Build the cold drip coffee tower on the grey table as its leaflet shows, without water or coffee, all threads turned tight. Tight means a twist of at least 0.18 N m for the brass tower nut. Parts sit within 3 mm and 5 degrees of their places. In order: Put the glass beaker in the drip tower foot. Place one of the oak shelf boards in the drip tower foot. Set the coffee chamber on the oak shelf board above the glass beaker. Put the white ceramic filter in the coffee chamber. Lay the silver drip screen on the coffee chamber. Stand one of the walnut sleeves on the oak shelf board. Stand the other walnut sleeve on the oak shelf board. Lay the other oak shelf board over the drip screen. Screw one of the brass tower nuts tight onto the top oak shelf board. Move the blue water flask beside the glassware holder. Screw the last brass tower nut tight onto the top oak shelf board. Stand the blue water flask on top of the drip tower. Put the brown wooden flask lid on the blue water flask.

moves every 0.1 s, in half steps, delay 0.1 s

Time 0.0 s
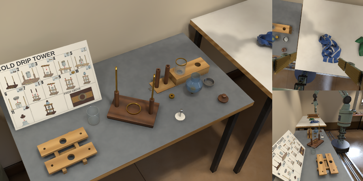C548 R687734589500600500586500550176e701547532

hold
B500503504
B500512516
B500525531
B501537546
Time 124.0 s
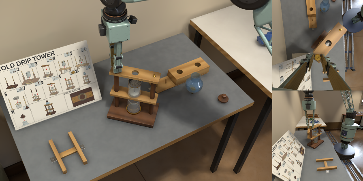C548 R485744509500600500538500407035e579614455

R500500500500418500500
R500500500500418500500
R500500500500418500500
R500502500500418500500
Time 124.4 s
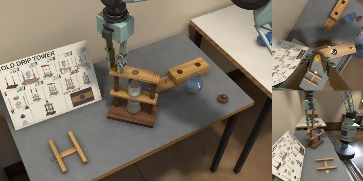C548 R485744509500600500585500447035e580614455

R500500500500418500500
R500500500500418500500
R500500500500418500500
R500500500500418500500
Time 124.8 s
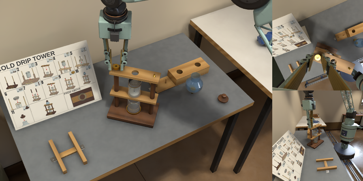C548 R485744509500600500600500506035e580614455

R500500500500418500500
R500500500502418499500
R500500500502418499500
R500500500500418500500
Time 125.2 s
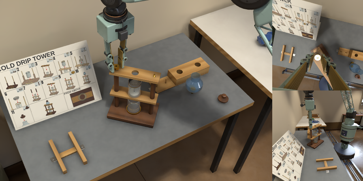C548 R485744509500600500578500563035e580614455

R500500500500418500500
R500500500500418500500
R500500500500418500500
R501500502500418500500
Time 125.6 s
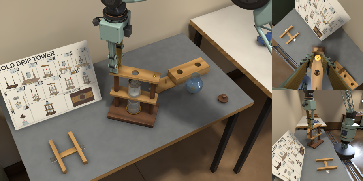C548 R485744509500600500526500597035e580614455

R500500500500418500500
R500500500500418500500
R500500500502418499500
R500500500502418499500
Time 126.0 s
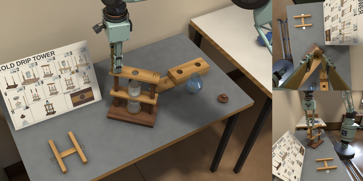C548 R485744509500600500465500594035e580614455

R499500498500418500500
R500500500500418500500
R500500500500418500500
R500500500500418500500
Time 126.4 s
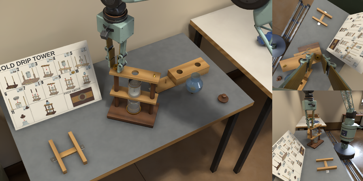C548 R485744509500600500417500555035e580614455

R500500500500418500500
R500500500500418500500
R500500500500418500500
R500500500500418500500
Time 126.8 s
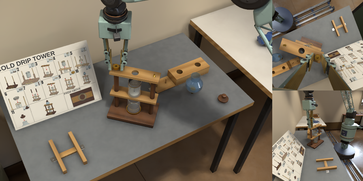C548 R485744509500600500400500496035e580614455

R500500500500424500500
R500500500500452500500
hold
R500500500500498500500
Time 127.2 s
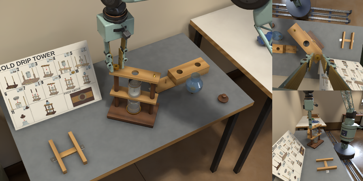C548 R485744509500600500412500453035e580614455

hold
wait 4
R500502500
hold
hold
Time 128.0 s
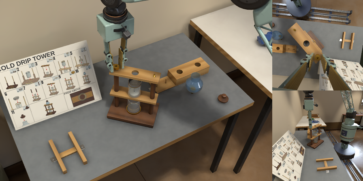C548 R485744509500600500412500453035e580614455

hold
R500500500500504500487
R500500500500514500500
R500500500500540500500
R500500500500566500500
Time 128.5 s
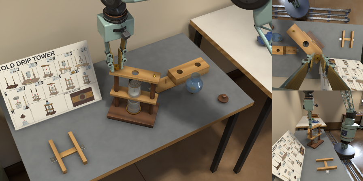C548 R485744509500600500408500461027e580614455

R500500500500580500500
R500500500500584500494
R500500500500584500500
R500500500500582500500
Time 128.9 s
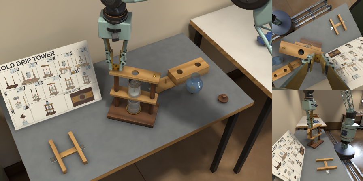C548 R485744509500600500402500520027e580614455

R500500500500582500500
R500500500500582500500
R500500500500582500500
R500500500500582500500
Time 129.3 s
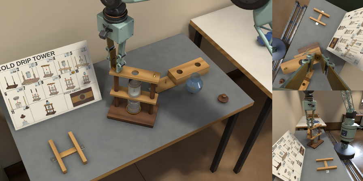C548 R485744509500600500432500573027e580614455

R500500500500582500500
R500500500500582500500
R500500500500582500500
R500500500500582500500
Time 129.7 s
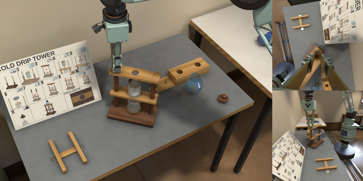C548 R485744509500600500487500599027e579615455

R500500500500582500500
R500500500500582500500
R500500500500582500500
R500500500500582500500
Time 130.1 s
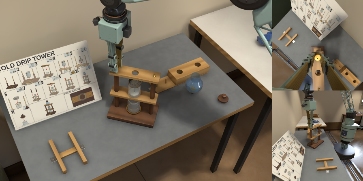C548 R485744509500600500547500588027e579615455

R500500500500582500500
R500500500500582500500
R500500500500582500500
R500500500501582502500
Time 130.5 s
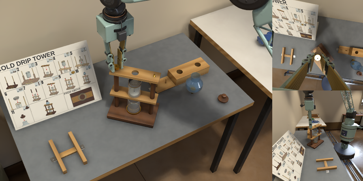C548 R485744509500600500590500544027e579615455

R500500500501584502500
R500500500500584500500
R500500500498582501500
R500500500498582501500
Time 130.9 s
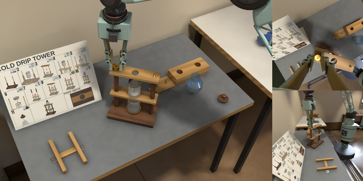C548 R485744509500600500598500483027e579615455

R500500500500582500500
R500500500500582500500
R500500500500582500500
R500500500500582500500
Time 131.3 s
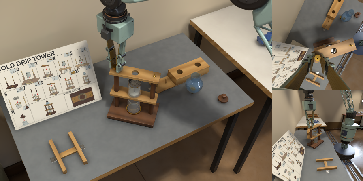C548 R485744509500600500570500429027e579615455

R500500500500582500500
R500500500500582500500
R500500500500582500500
R500500500500582500500
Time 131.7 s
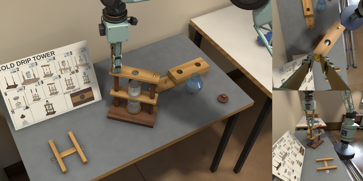C548 R485744509500600500515500401027e579615455

R500500500500576500500
R500500500500548500500
hold
R500500500500502500500
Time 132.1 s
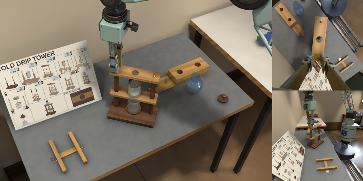C548 R485744509500600500471500404027e579615455

hold
R500500500500500500510
R500500500500496500508
R500500500500488500500
R500498500500460500500
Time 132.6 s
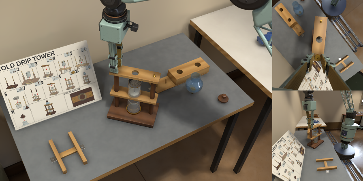C548 R485745509500600500472500404037e579615455

R500500500500432500500
R500500500500420500500
R500500500500418500500
R500500500500418500500
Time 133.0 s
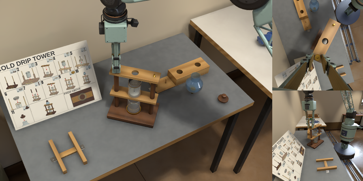C548 R485744509500600500515500401035e579615455

R500500500500418500500
R500500500500418500500
R500500500500418500500
R500500500500418500500
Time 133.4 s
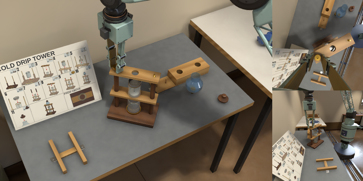C548 R485744509500600500570500428035e579615455

R500500500500416500500
R500500500500418500500
R500500500500418500500
R500500500500418500500
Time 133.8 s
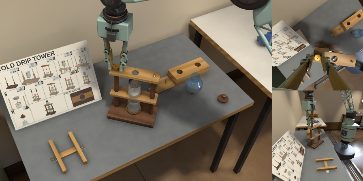C548 R485744509500600500599500483035e579615455

R500500500500418500500
R500500500500418500500
R500500500500418500500
R500500500500418500500
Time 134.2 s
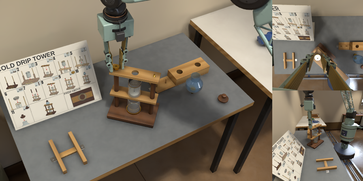C548 R485744509500600500590500544035e580614455

R500500500500418500500
R500500500500418500500
R500500500500418500500
R500500500500418500500
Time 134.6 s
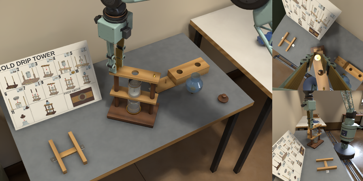C548 R485744509500600500547500588035e580615455

R500500500502418499500
R500500500502418499500
R500500500500418500500
R500500500500418500500
